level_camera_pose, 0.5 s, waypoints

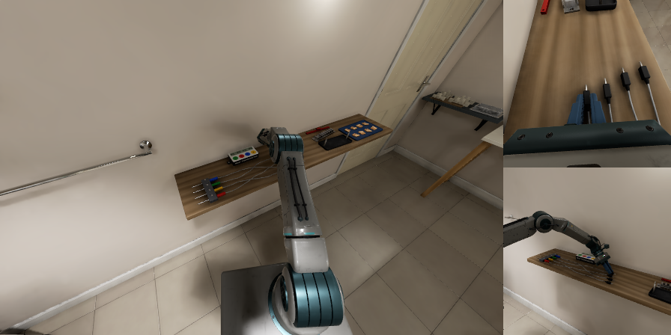R 203 670 814, 59 74 31, 46 0 -89, 11. Base. Camera 686, 0 70 71, 100 0 0
R551667454559574531546500411011 B500500500

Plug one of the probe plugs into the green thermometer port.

R541652450536590524531513406000
